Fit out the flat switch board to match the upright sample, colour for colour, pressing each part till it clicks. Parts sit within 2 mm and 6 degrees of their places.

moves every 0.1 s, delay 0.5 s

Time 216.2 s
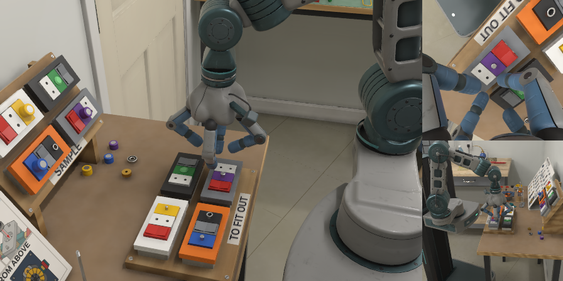C536 R497637420496600501403496522048t500467629i523500658m500534627r478500657e565539416

R454499528503500509500e475513510
R455500527502500509500
R456504526502500509500
R457510524502500509500
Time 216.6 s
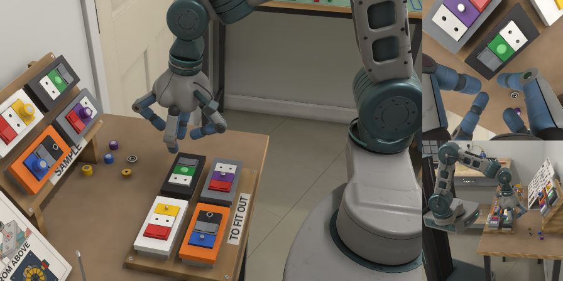C536 R478636431486599503404486522048t500467629i523500658m500534627r478500657e553542419

R464519517502500507500
R474523511502500505500
R483521505
R490515502
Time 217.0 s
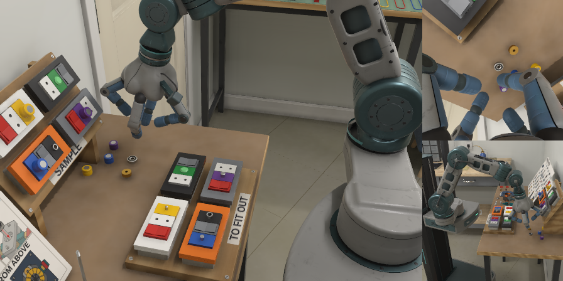C536 R458636443475597505406474522048t500467629i523500658m500534627r478500657e542546423

R496508500
hold
R500501499
hold
